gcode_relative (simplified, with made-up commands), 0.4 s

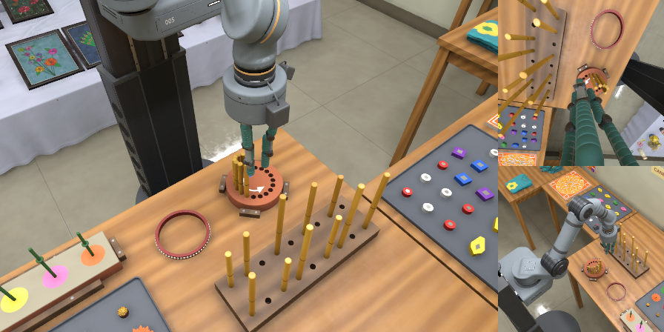R 531 -102 218, 1 0 -100, -61 -79 -1, 24. Base. Camera 879 -428 752, -49 44 -75, 67 74 -1

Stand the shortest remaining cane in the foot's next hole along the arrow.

G91 G1 X79.7 Y-35.0 Z39.0 A0.5 B0.1 C-3.2 S23.8
